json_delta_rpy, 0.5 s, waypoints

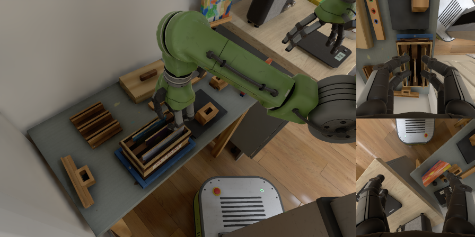R 388 -6 242, 0 0 -100, 0 100 0, 126, tips 18 -74 147, 18 74 147, -18 74 147, -18 -74 147. L 167 427 157, 0 1 -100, -79 -61 0, 23, tips 18 19 147, 18 -20 147, -18 -18 147, -18 20 146. Base. Camera -157 474 649, 54 -11 -83, -4 -99 11

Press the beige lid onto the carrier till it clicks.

{"right": {"position": {"x": 0.6, "y": 0.9, "z": -0.3}}, "left": {"position": {"x": 200.9, "y": 43.8, "z": -5.1}, "rotation": {"roll": -0.3, "pitch": -0.2, "yaw": -2.2}, "grip": 0.36, "thumb": {"thumb_x": 0.0, "thumb_y": 10.8, "thumb_z": -0.3}, "index": {"index_x": 0.0, "index_y": -11.3, "index_z": -0.1}, "middle": {"middle_x": 0.0, "middle_y": -11.6, "middle_z": -0.2}, "ring": {"ring_x": 0.0, "ring_y": 11.0, "ring_z": 0.0}}, "base": {"forward": 0.0, "left": -0.1, "turn_left": 0.0}}
